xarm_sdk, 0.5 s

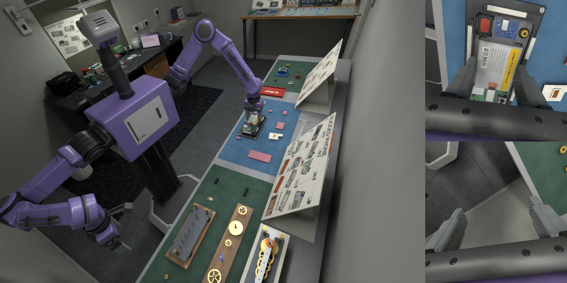R 369 -390 142, 0 0 -100, 97 -25 0, 94. L 406 457 55, 0 0 -100, 99 15 0, 57. Base. Camera 836 -328 801, -50 49 -71, 79 60 -14
right.set_servo_cartesian([368.5, -389.8, 142.4, 179.8, 0.2, 75.5])
right.set_gripper_position(850)
left.set_servo_cartesian([405.6, 456.7, 54.6, 179.9, 0.1, 98.6])
left.set_gripper_position(519)
base.move(0.0, 0.0, 0.0)

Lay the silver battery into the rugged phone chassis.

right.set_servo_cartesian([368.3, -390.2, 142.2, 179.8, 0.1, 75.5])
left.set_servo_cartesian([405.7, 456.8, 51.9, 179.9, 0.1, 98.6])
left.set_gripper_position(483)
